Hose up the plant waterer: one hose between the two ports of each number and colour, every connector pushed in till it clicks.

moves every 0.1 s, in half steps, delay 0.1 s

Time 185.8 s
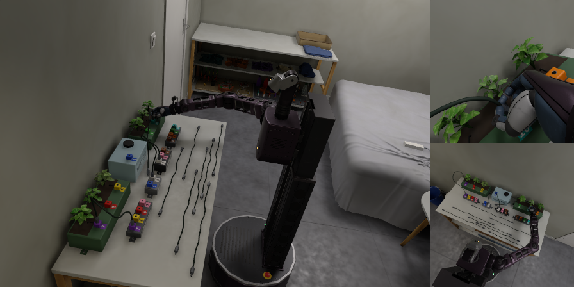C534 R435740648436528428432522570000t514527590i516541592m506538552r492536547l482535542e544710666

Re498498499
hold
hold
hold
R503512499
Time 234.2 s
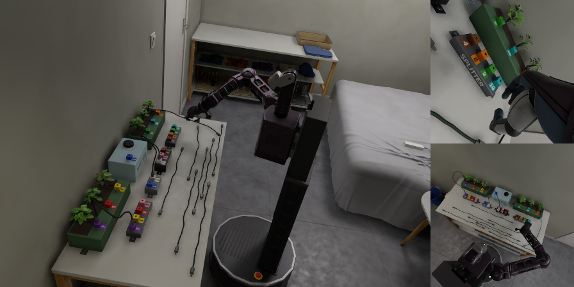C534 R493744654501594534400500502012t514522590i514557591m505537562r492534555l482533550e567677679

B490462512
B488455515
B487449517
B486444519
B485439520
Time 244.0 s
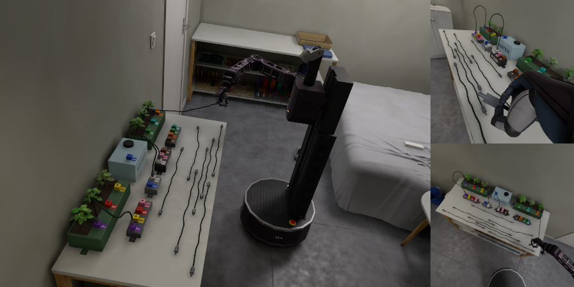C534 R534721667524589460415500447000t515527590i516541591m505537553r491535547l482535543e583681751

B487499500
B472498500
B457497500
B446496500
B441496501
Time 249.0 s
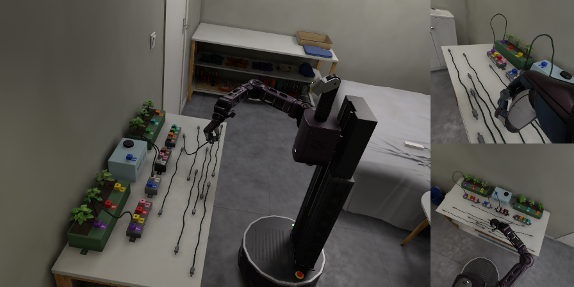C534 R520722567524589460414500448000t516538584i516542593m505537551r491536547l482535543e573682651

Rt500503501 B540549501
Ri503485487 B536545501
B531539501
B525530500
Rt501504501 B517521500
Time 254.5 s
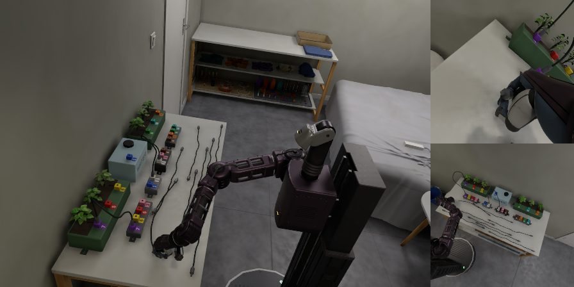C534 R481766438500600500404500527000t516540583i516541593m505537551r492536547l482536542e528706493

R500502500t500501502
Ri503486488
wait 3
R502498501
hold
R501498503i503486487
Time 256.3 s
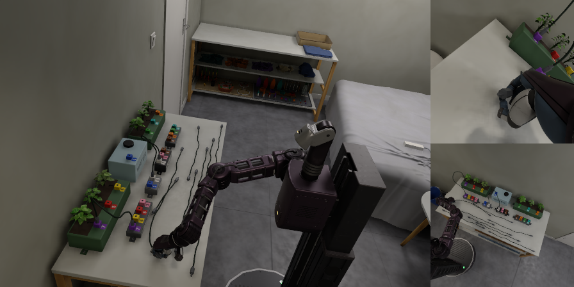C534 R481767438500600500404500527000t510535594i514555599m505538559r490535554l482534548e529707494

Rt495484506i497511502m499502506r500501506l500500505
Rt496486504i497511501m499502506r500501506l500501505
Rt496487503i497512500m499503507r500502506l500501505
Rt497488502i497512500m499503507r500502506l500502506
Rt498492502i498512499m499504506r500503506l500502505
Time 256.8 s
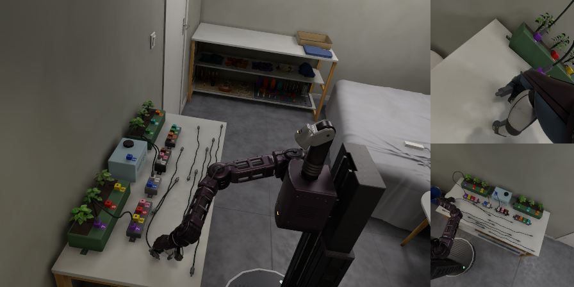C534 R481767438500600500404500527032t503511603i513571602m504541569r490536563l481535556e529707494

Rt500495502i498512499m500504506r500503506l500503505
Rt501496502i497511498m500505506r500504506l500503505
Rt502492500i495508498m501505506r500504506l500503505
Rt501485497i494503500m500505506r500505506l500504505
Rt500479493i497495502m499506506r500505506l499504505
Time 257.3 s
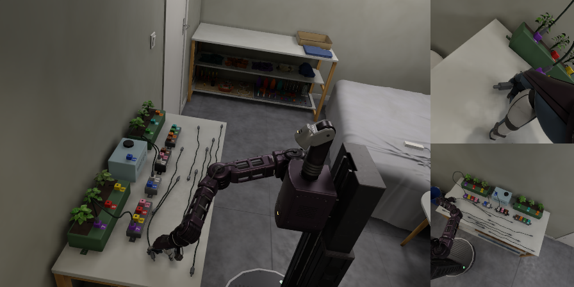C534 R481767438500600500404500527055t502501605i512590600m504546578r490541572l481539564e529707494

Rt499475488i497495502m499506506r500506506l499504505
R503486499t498492496i499494502m498507506r500506505l501504504
R503458499497496501500t498505502i503495503m499507505r500507505l502504504
R501442498495492502500t498512505i505495503m500508505r500507505l502503503e489460522
R501450496490486503500t499510504i506497503m501508505r500507505l502502503e490464531
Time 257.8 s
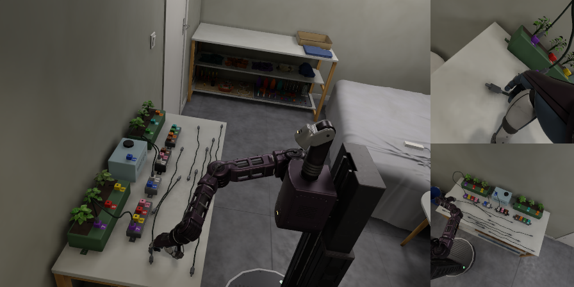C534 R481762438500600499403500526072t500484599i511584604m503555586r490550581l480545571e528705495

R502466494488480504500i505500501m501508504r500507504l501502503e493478536
R505478493484476502500i503502500m501507504r500505504
R505482493485476501500m500505503r500504503l501502503
R505484493485476501500m500503503r500503503
R503486493485478501500m500503503r500503503l501502503
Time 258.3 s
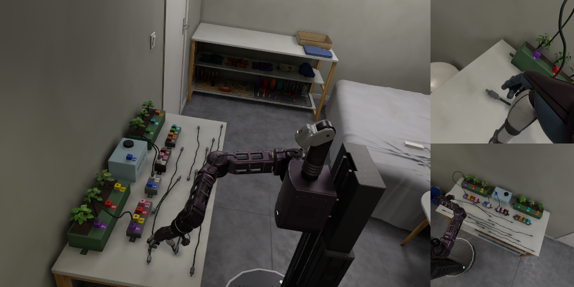C534 R482755436499599488400500510070t499492602i517583605m504565592r490559587l481547575e526700504

R502490494487482501500r500502503
R502492494491488501500m500503503r500502503l501502502
Rm500503503r500502503l501502502
Rr500503503l501502502
Rm500503502l501502502
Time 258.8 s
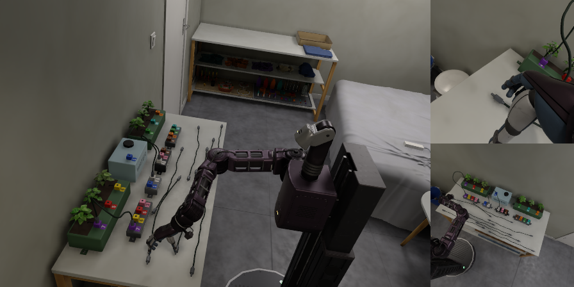C534 R482752435500598479400500496072t499492602i517584605m504570597r490563592l481550580e526701509

Rm500503502r500503502l501502502
R499500502498500499500t508503502i497497499m500487496r500488496l501490494
R483506511487500499500t511508500i496488491m501465468r501469469l501481469
R462514520477502500500t511513495i496486487m502466464r502470462
R451518526470504499500t507513489i498489488l501493477
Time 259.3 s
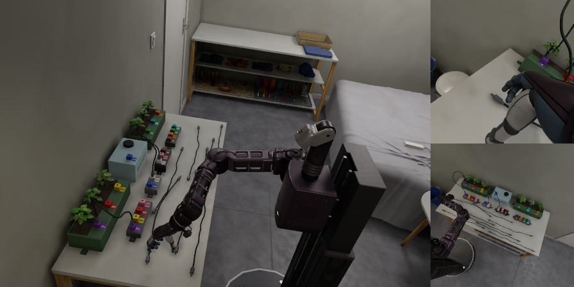C534 R480753436501597474400500497051t508497603i514575601m504546583r490542578l481534564e526702511

R451518526468504499500t504511488i500491493m501496488r501497486e508528535
R459514523472502500500t502511492i501491498
R470510516480502501500t502511496i501495499
R484504509489502500500t501510499i501495500
Rt500503499i500496500
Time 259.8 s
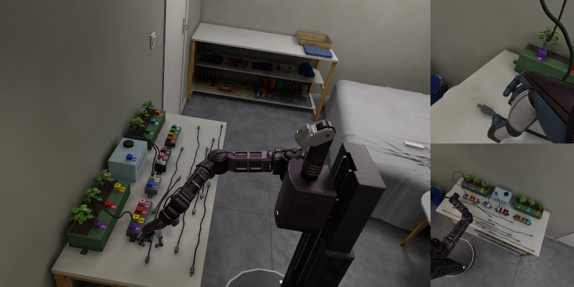C534 R469757441501588453400500499021t514516591i514562591m505537563r492534556l482533550e528709519

hold
Rt500499500i500498500
Rt500501500
Rt501503500
R501510496t501504499i501495498m500500499r500500499l500500499
R500530489501504503500t500501500i500498500m499500500r500500499l501500500
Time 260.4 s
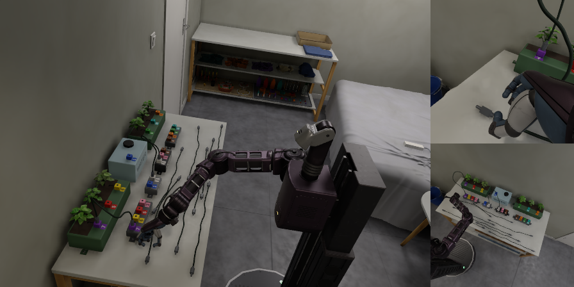C534 R469757441501588453400500499016t514519590i514558591m505537563r492534556l482533550e528709519

R501548487502506501500t500507498i501493497m500500498r500500498l500500499
R501554487502506501500t500500501i500503501m500500501r500500501l500500501
R500548494r500500501
R501536496m500500501
R501520498
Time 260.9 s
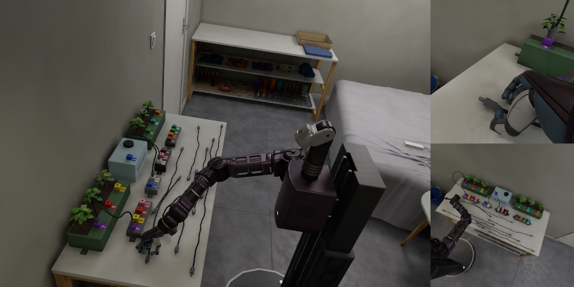C534 R468768439499589454400500503011t514522590i515556591m505537562r492534555l482533550e530716514

hold
R501504498
Ri499500500
hold
Rt500504500i500496500
Rt500505500
Ri501496500
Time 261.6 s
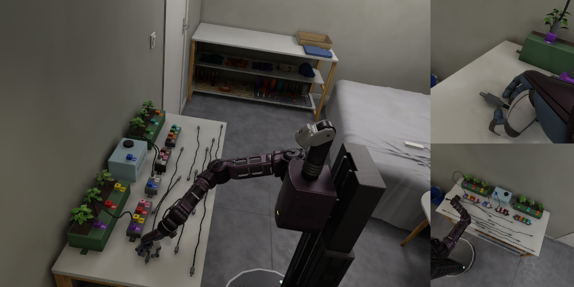C534 R468770439498588453400500503013t515521590i514557591m505537562r492534556l482533550e530717514

Ri500496500
Ri500496501
Ri500496501
Rt499497501i501496501
Ri501495500
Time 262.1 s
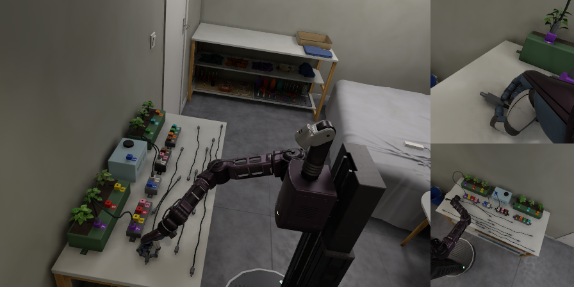C534 R468770439498589453400499503005t515526590i515551591m505536562r492534556l482533550e530717513

Ri500495500
Ri500495500
Ri500495500
Rt499502500i500498499l500500499
Rt500509496i501493495m500500498r500500498l500500498
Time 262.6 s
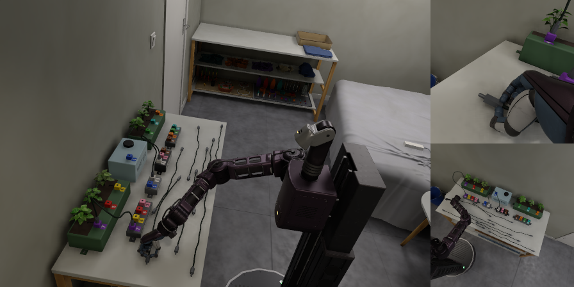C534 R468770439498589453400500503003t515525590i516545592m505536562r492534556l482533550e530717513

Rt501515493i503489491m500500497
R502500501t501517492i503486491r500500497l501500498
R500484500m500500497l501501498
R500466500t501514494i503488493r500500498e493476508
R501458503508496501500t500510496i502491495m500500497r500500498l500500498
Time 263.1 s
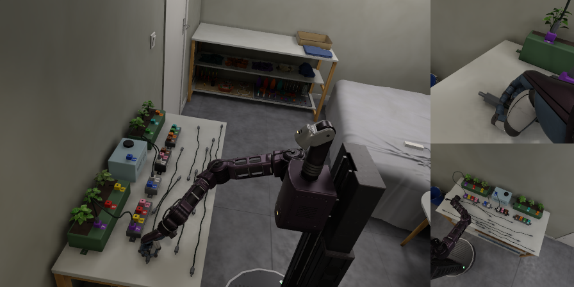C534 R468769439499589454400500503000t516528589i516543590m505537559r492534553l482533548e530717514

R500460506517492500500t500508497i501493496r500500498l500500498
R496462509528488500500m500500497r500500498
R496462511532486500500i501492496r500500498l500500498
R496462516536486501500m500500498r500500498
R494464521537486504500
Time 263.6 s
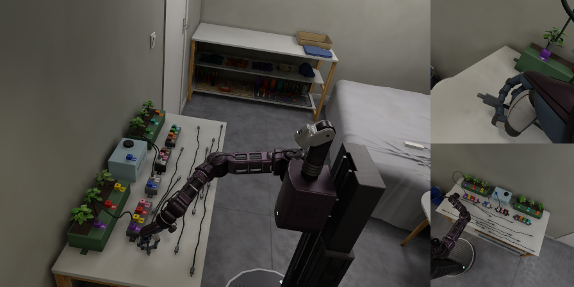C534 R467760442501595469400500495000t515528590i518543591m505537555r492533550l482534545e527707513

R494466526539484504500t501509496m500501498r500501498l500501498
R494472528539484504500
R493474529538484506500e498460489
R491478533538484508500e497464490
R493478536538484508500r499501499e500466496
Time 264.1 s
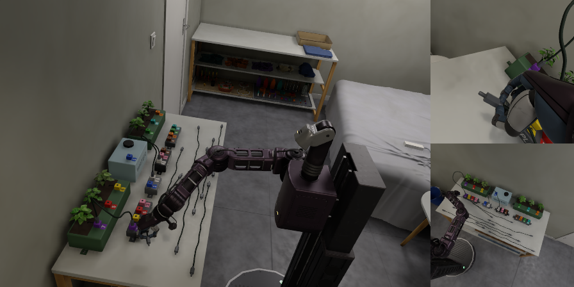C534 R465753449499600501402500482000t515528590i517543592m505538553r492534548l482535543e526697509

R493480534538484508500
R493480534537484510500
R493484534538484513500
R493482536537484514500
R495482535535484514500
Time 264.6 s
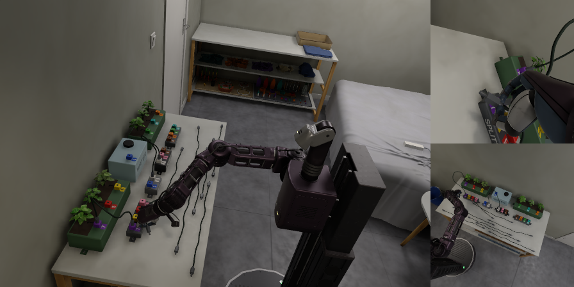C534 R463748460489594533405500468000t515528590i517543592m505538553r491535547l482535543e526690508

R495484535535484514500
R493484534535484516500
R493484536535484516500
R493482536534484517500e504476512
R494484536533486519500e503480510
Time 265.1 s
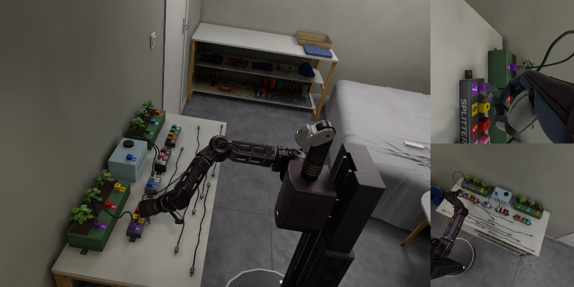C534 R460743470471577557411500454000t515528590i517543592m505538553r491535547l482535543e526685510

R493484536533486519500e504482512
R491490535533484519500e503490514
R489492534533484521500e502494511
R485502533532484523500e500516517
R481508531530484522500e497540525
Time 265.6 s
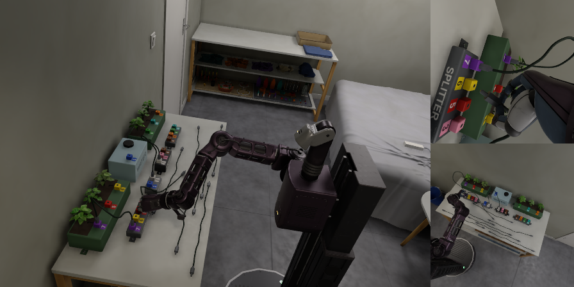C534 R457739479453554569417500444000t515528590i517543592m505538553r491535547l482535543e527682513

R481516527528486522500e499548525
R482516523524486522500
R485516516521488519500
R489512513516490515500
R493508508511494511500
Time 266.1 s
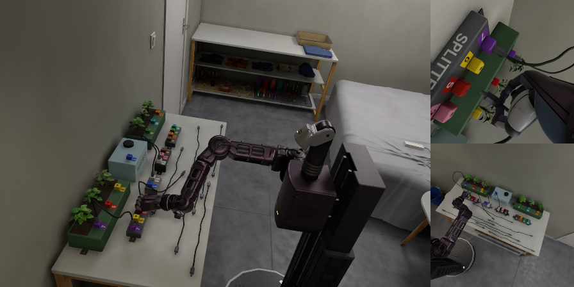C534 R452741486436526572425500433000t515528590i517543592m505538553r491535547l482535543e526690517

R496506505508496507500
R499502502
hold
hold
hold
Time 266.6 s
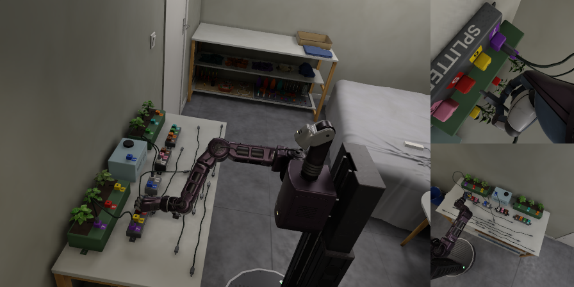C534 R450743488431516571428500430000t515528590i517543592m505538553r491535547l482535543e526693517

hold
hold
hold
hold
hold
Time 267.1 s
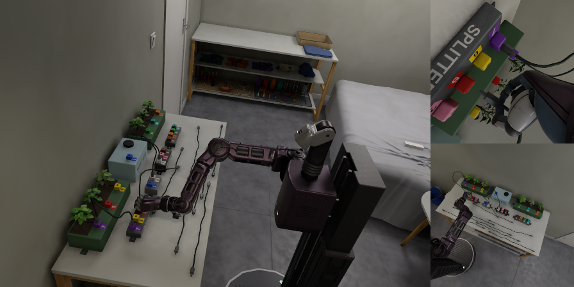C534 R450743488431517571428500430000t515528590i517543592m505538553r491535547l482535543e526693517

hold
hold
hold
hold
R501500498501500503500
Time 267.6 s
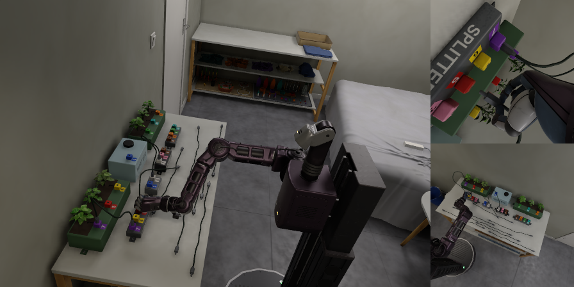C534 R450743488431517571428500430000t515528590i517543592m505538553r491535547l482535543e526693517

R498502499503500510500
R497504503502500516500e502540507
R495506502504500519500
R496508505504502519500t501510496i501491494r500501500e504544501
R497506501503500514500t501509496i501492495e501536496
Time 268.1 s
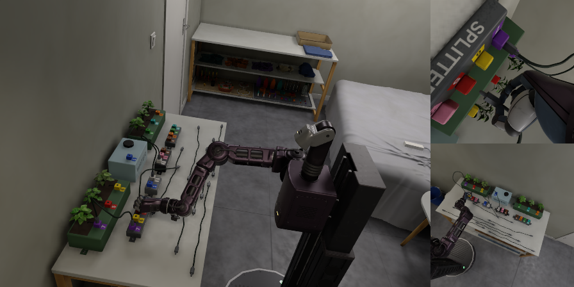C534 R449744489430510571428495431000t515528590i517543592m505538553r491535547l482535543e526698518

R500506500503500510500
hold
hold
R503500499
hold
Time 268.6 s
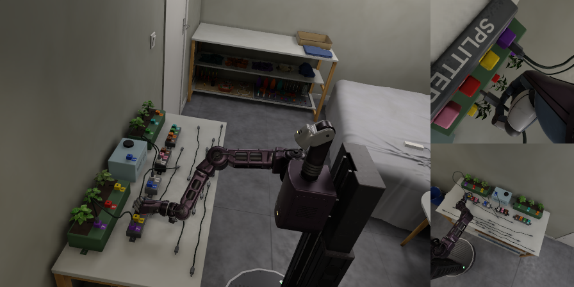C534 R448745489430503571429490431000t515528590i516543592m505538553r491536547l482535543e527703518

hold
hold
hold
hold
R501498498498500493500e502504511
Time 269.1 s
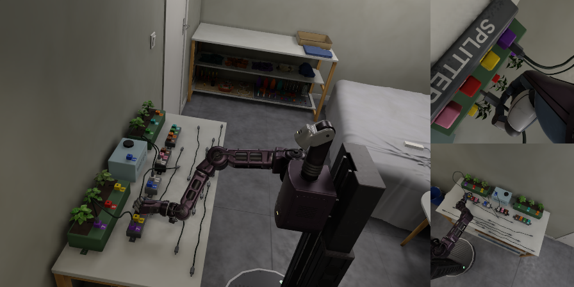C534 R448745489430503571429490431000t515528590i516543592m505538553r491536547l482535543e527703518

R501500498497500486500e505504521
R501502498498500484500
R501500498500500489500e505506515
R501502498500500494500
R502506501e503516508
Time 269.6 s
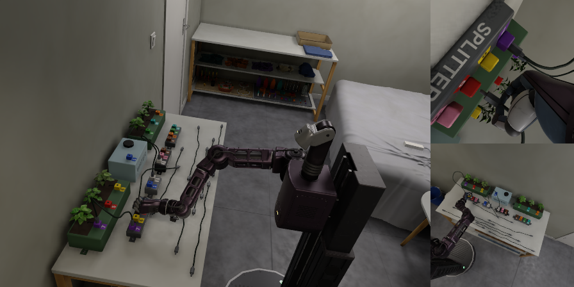C534 R448745489431511571428496431000t515528590i516543592m505538553r491536547l482535543e528704521

R503510499e503520503
R503512499e505522504
R501512498e506520502
R501514498t501510495i502491494e504520500
R503512499t502511495i503489493e504514501
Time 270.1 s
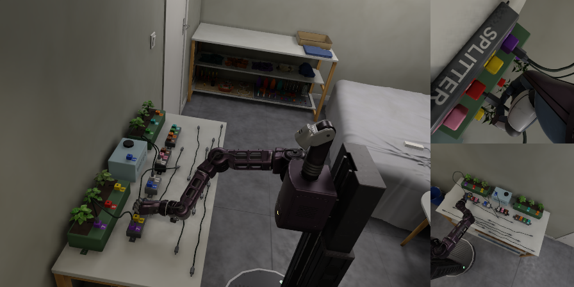C534 R448748489431511571428496431000t514528590i516543592m505538553r491536547l482535543e529709522

Rt502513494i503488492
Rt503515493i503486491
Rt503516491i503485489
Rt504517490i504484487
hold
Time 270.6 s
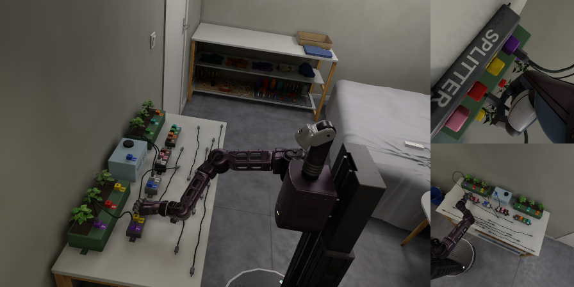C534 R448748489431511571428496431000t513529590i516543592m505538553r491536547l482535543e529710522

hold
Ri504484488
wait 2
R501510503
R501514503
R501518503
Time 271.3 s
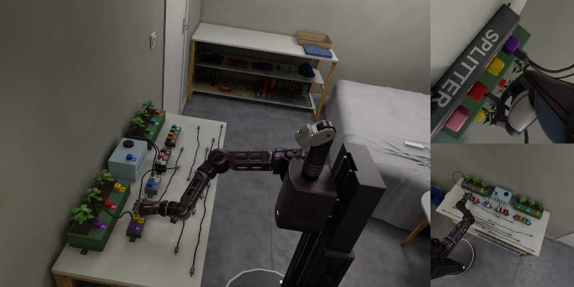C534 R448748489431511571428496431000t514529590i516543592m505538553r491536547l482535543e529710522

R501520503e506522502
R501522503e506522502
R501524503e507524503
R500520500
R502520501
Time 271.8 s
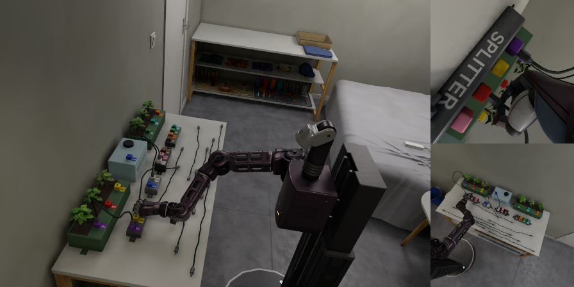C534 R448750489431511571428496431000t513529590i516543592m505538553r491536547l482535543e530713522

hold
hold
R500512500
R501504498
R501500498
R501496498
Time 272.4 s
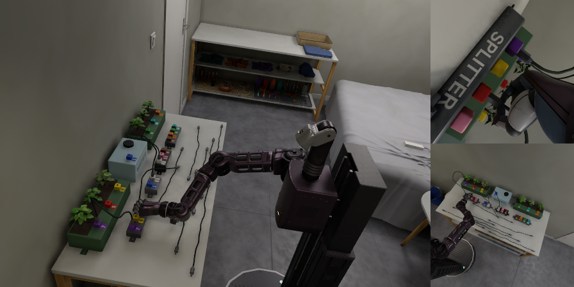C534 R448750489431511571428496431000t513529590i516543592m505538553r491536547l482535543e530714523

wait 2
Rt502513494i503488492
Rt502511495i502489493
Rt502508497i502492495l500501500
Rt501507497i501493496
Rt501501499i500502498m500499504r500500502l500500502
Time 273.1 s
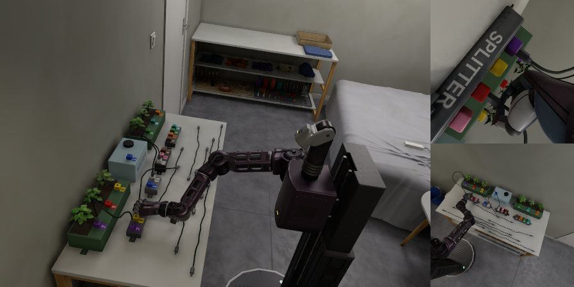C534 R448749489431511571428497431000t514529590i516543592m505538553r491536547l482535543e530713523

Rt500495501i498511500m500500505r500498507l501498505
Rt499493500i496514499m500498507r500498505
Rt499492500i497513500m500499506r500499503l500499503
Rt500495500i499506500m500500505r500500502l500500501
Rt500499500i499502500l500500501
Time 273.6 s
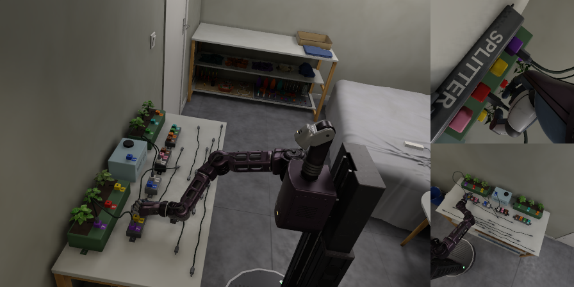C534 R448749489431511571428497431011t514522591i515556591m505536560r491534552l482533547e530713523

hold
R507496494r500500502l500500501
R515492484l500500501
R525486475498500499500
R530480471495500496500
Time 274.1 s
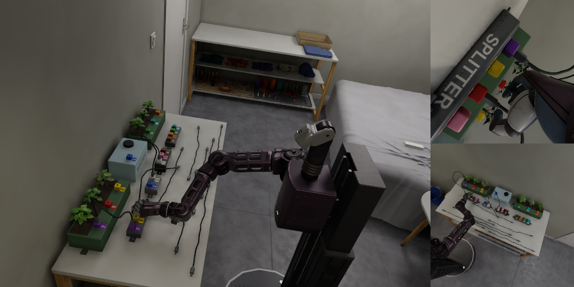C534 R450749488431512571428497431014t514521591i514558591m505537562r491534555l482533549e530713523

R533470470487502490500l501500501
R535462471478504485500
R537458482471506480500e497466520
R540458501467508479500e497444531
R537466532465510480500l500499500e497412540
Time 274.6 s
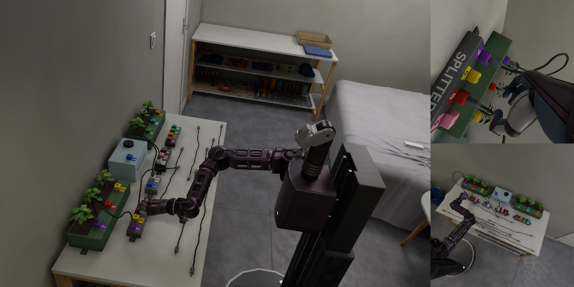C534 R458741482435531569426494434013t514521591i514558591m505537562r491534555l482533550e529708525

R527484558465512480500e509426559
R518498576465514480500e521462573
R514504580464516482500e532494579
R511502582465518486500e534500573
R512506580466520489500e536502568
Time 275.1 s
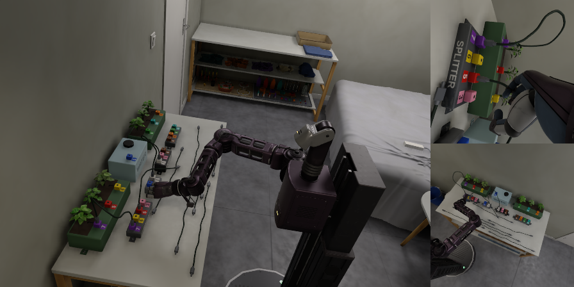C534 R464739498450562561417487445013t514521591i514558591m505537562r491534555l482532550e533696540

R514508580468520490500e541506567
R512504584469522492500e544506564
R514508585468526494500e545506560
R512506584469528497500e544504553
R513506582473530498500
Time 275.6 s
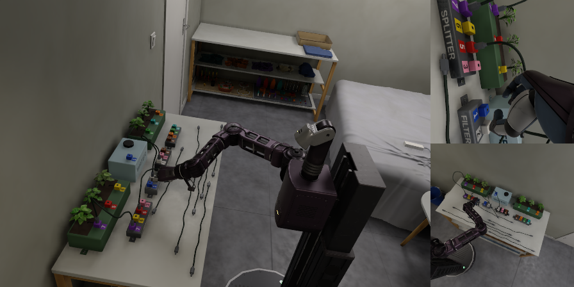C534 R468742517465579550408481465013t514521591i514558591m505537562r491534555l482532550e543697557

R513506582474532501500
R514506580477532504500
R512504580479534505500
R513506578483536506500
R512506573484538509500e526500521
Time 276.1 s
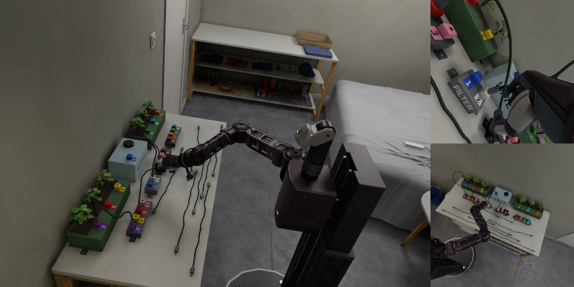C534 R471744539477590537403475500013t514521591i514558591m505537562r491534555l482532550e553699567

R513506572486538509500e523502518
R512504569488538508500
R515510568493538508500
R514514563495540509500
R514520557496540509500
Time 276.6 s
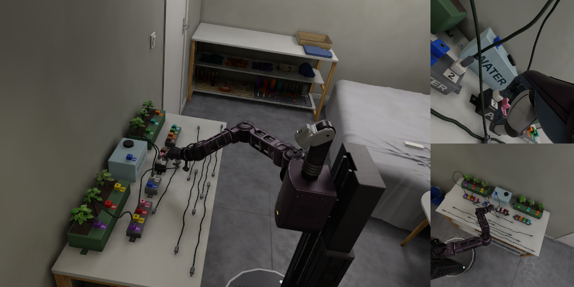C534 R475747558482592535411470534013t514521591i514558591m505537562r491534555l482532550e559701572

R514526553496540509500
R513530544499536508500
R511528532500532506500
R510522519500524504500e488502491
R506514511499516502500e488488493
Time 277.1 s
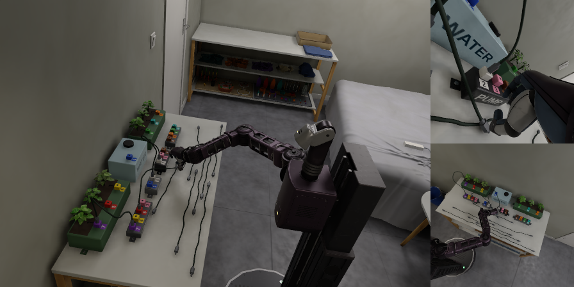C534 R478754569487592537428466561013t514521591i514558591m505537562r491534555l482532550e559705571

R505506508502510501500e491484496
Re496492499
hold
hold
hold
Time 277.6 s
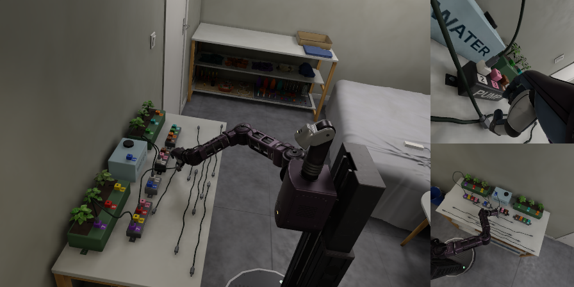C534 R478755571489592538432465565013t514521591i514558591m505537562r491534555l482532550e557703570

hold
hold
R501498496
R500498496
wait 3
R504518501
R504536506503500499500
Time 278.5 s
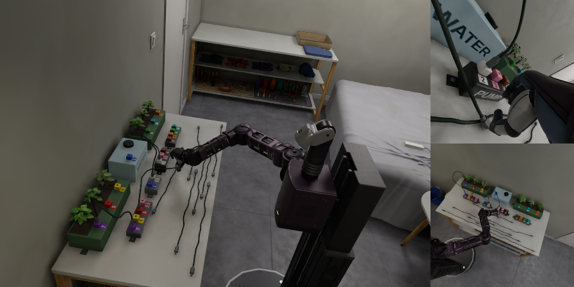C534 R478755571489592538432465565013t514521591i514558591m505537562r491534555l482532550e557703570

R504548506
R503546503
R502536501
R502522501
R501510498
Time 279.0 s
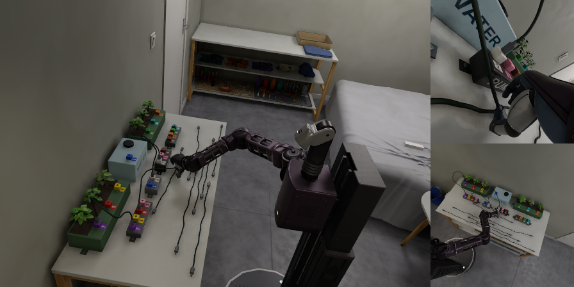C534 R479766572490591539432465564013t514521591i514558591m505537562r491534555l482532550e557708568

hold
hold
hold
hold
hold
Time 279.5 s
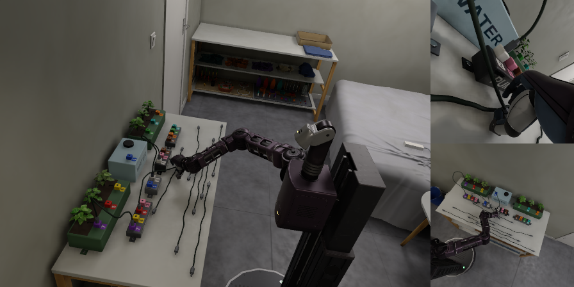C534 R479767572489591539432465564013t514521591i514558591m505537562r491534555l482532550e556709568

hold
hold
hold
hold
hold
